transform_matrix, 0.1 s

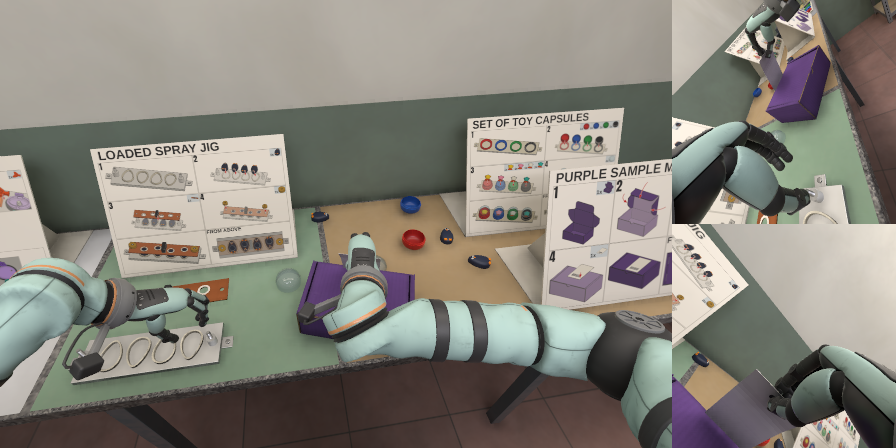R 514 37 976, 60 1 -80, 80 2 60, 0, tips 13 34 103, 17 43 105, 4 43 104. L 357 304 932, 3 -2 -100, -77 64 -4, 33, tips 13 -17 105, 18 -62 105, 3 -62 105. Base. Camera 128 15 1407, 73 12 -67, 15 -99 -1
right matrix: -0.021 0.799 0.601 0.514 1.000 0.022 0.005 0.037 -0.009 0.601 -0.799 0.976; gripper: 0.000; thumb: 0.013 0.034 0.103; index: 0.017 0.043 0.105; middle: 0.004 0.043 0.104
left matrix: -0.642 -0.766 0.032 0.357 -0.767 0.641 -0.022 0.304 -0.004 -0.039 -0.999 0.932; gripper: 0.033; thumb: 0.013 -0.017 0.105; index: 0.018 -0.062 0.105; middle: 0.003 -0.062 0.105
base: 0.000 0.000 0.000

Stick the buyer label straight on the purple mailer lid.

right matrix: -0.024 0.800 0.600 0.503 1.000 0.025 0.008 0.037 -0.009 0.600 -0.800 0.962; thumb: 0.013 0.039 0.102; index: 0.017 0.039 0.103; middle: 0.004 0.040 0.102
left matrix: -0.642 -0.766 0.032 0.356 -0.767 0.641 -0.022 0.304 -0.003 -0.039 -0.999 0.932
